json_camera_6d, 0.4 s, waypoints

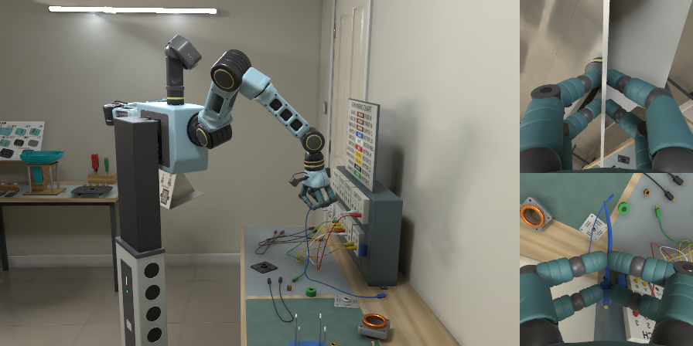R 178 113 1410, 12 95 29, -51 -19 84, 0, tips 19 -6 110, 19 7 110, -19 10 108, -19 -10 108. L -457 -127 2250, -21 98 6, 78 13 61, 0, tips 19 4 129, 19 -9 129, -19 -9 130, -19 3 129. Base. Camera 713, 1 -98 -21
{"right": {"position": [0.178, 0.113, 1.410], "rotation": [-0.851, 0.245, -0.464, -0.512, -0.189, 0.838], "gripper": 0.000, "thumb": [0.019, -0.006, 0.110], "index": [0.019, 0.007, 0.110], "middle": [-0.019, 0.010, 0.108], "ring": [-0.019, -0.010, 0.108]}, "left": {"position": [-0.457, -0.127, 2.250], "rotation": [-0.589, -0.179, 0.788, 0.780, 0.130, 0.613], "gripper": 0.000, "thumb": [0.019, 0.004, 0.129], "index": [0.019, -0.009, 0.129], "middle": [-0.019, -0.009, 0.130], "ring": [-0.019, 0.003, 0.129]}, "base": [0.000, 0.000, 0.000]}

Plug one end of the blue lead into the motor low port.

{"right": {"position": [0.174, 0.103, 1.424], "rotation": [-0.850, 0.242, -0.467, -0.512, -0.177, 0.841], "gripper": 0.000, "thumb": [0.019, -0.002, 0.106], "index": [0.019, 0.002, 0.106], "middle": [-0.019, 0.007, 0.106], "ring": [-0.019, -0.007, 0.107]}, "left": {"position": [-0.462, -0.122, 2.268], "rotation": [-0.590, -0.168, 0.790, 0.780, 0.137, 0.611], "gripper": 0.000, "thumb": [0.019, -0.014, 0.118], "index": [0.019, 0.023, 0.106], "middle": [-0.018, 0.029, 0.097], "ring": [-0.019, -0.031, 0.102]}, "base": [0.045, 0.076, -0.001]}
